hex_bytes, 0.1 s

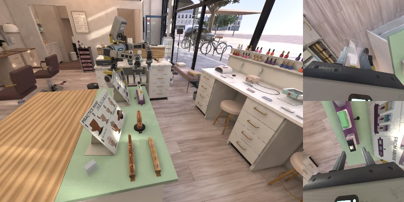R -141 483 1333, 0 100 0, -99 0 -15, 48. L -25 515 1792, 0 100 0, -48 0 -88, 33. Base. Camera 696, 1 51 86, 100 -2 0

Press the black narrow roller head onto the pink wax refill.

80C8D76D080480296A903800800800800800800FF8800800800
